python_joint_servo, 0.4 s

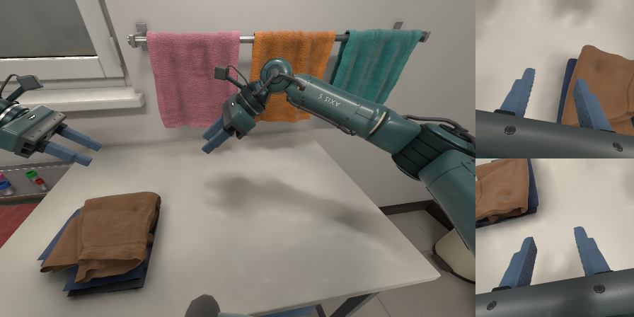R joints 85 32 -70 89 -71 67 -34, 510 -3 947, 4 73 -68, 100 -4 2, 47. L joints 83 60 -68 80 126 -86 -65, 510 264 943, 4 -72 -69, -100 -4 -1, 47. Torso joints 245. Base. Camera 115 -13 1188, 79 -12 -60, -15 -99 0
right.servo_j([1.478, 0.564, -1.217, 1.556, -1.233, 1.170, -0.599])
right.gripper.move(0.047)
left.servo_j([1.453, 1.046, -1.180, 1.397, 2.199, -1.498, -1.128])
left.gripper.move(0.047)
torso.move(0.245)
base.move(0.000, 0.000, 0.000)

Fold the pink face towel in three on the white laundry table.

right.servo_j([1.389, 0.684, -1.177, 1.596, -1.277, 0.989, -0.578])
right.gripper.move(0.049)
left.servo_j([1.399, 1.032, -1.189, 1.437, 2.217, -1.219, -1.045])
left.gripper.move(0.049)
torso.move(0.247)
